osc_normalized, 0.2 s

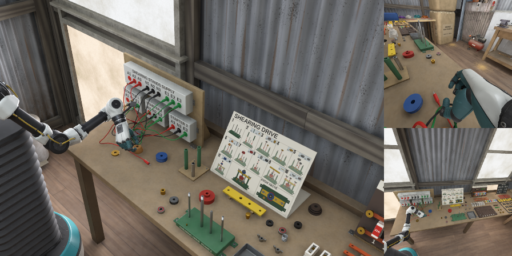R 435 -517 85, 30 -45 -84, -83 -55 0, 15, tips 17 26 106, 17 68 108, 7 44 74, -10 40 66, -22 39 59. Base. Camera -527 -1643 1271, 62 51 -59, 64 -77 0

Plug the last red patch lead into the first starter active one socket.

[0.025, -0.044, -0.146, 0.037, 0.038, -0.162, 0.68, 0.000, 0.000, 0.000, 0.000, 0.000, 0.000, 0.000, 0.000, 0.000, 0.000, 0.000, 0.000, 0.000, 0.000, 0.000, 0.000, 0.000, 0.000]
